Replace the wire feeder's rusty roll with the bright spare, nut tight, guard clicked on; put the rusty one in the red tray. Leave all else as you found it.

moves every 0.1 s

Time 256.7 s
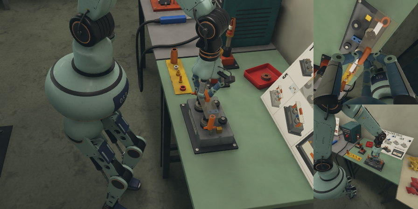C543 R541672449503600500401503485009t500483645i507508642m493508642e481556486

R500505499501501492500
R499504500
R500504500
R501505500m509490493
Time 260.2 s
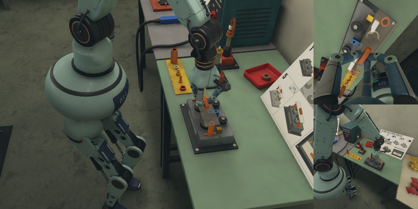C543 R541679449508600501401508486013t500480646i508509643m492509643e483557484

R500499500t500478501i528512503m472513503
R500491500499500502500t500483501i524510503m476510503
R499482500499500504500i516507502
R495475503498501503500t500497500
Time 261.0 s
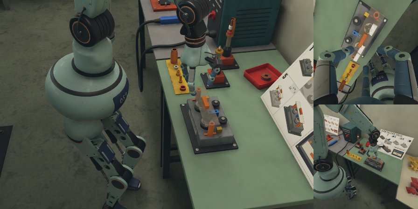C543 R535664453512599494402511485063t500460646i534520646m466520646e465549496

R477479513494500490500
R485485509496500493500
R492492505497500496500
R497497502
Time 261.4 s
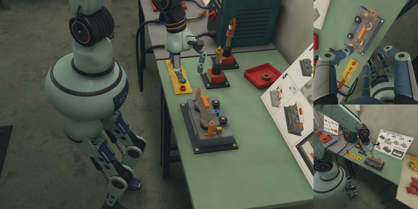C543 R526656457526596486404524484064t500460646i534520647m466520647e450547506

hold
hold
hold
hold
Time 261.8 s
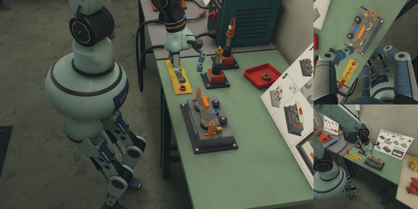C543 R526655458526595485404524484064t500460646i534520647m466520647e449547506

hold
hold
hold
hold
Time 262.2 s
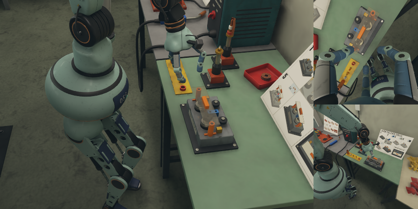C543 R526655458526595485404524484064t500460646i534520647m466520647e449547506

hold
hold
hold
hold
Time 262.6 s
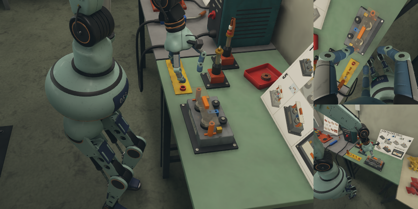C543 R526655458526595485404524484064t500460646i534520647m466520647e449547506

done
